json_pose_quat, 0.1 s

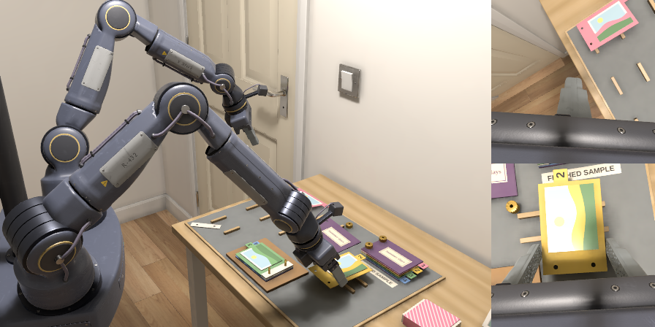R 642 -125 54, 47 17 -87, 33 -95 0, 84. L 569 338 193, 41 11 -90, -20 -96 -21, 0. Base. Camera 270 -1051 805, 17 88 -44, 98 -20 -2
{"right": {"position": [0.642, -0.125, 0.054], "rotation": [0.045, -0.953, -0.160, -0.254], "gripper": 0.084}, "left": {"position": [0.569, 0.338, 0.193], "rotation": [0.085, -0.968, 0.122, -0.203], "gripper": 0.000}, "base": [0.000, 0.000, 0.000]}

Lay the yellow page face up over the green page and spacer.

{"right": {"position": [0.632, -0.116, 0.078], "rotation": [0.060, -0.941, -0.221, -0.250], "gripper": 0.075}}
